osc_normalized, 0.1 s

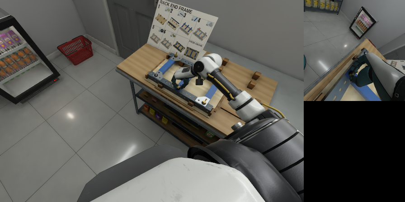R 423 -379 101, 0 0 -100, 76 65 0, 13, tips 14 31 124, 23 59 125, 7 60 125, -10 41 62, -21 39 56. Base. Head -26 57. Camera 53 -35 709, 48 -23 -84, -44 -90 0

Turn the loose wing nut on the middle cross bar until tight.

[0.002, 0.007, 0.001, 0.002, 0.000, -0.113, 0.79, 0.003, -0.007, 0.000, 0.000, 0.000, 0.000, 0.000, 0.000, 0.000, 0.000, 0.000, 0.000, 0.000, 0.000, 0.000, 0.000, 0.000, 0.000, 0.000, 0.000]
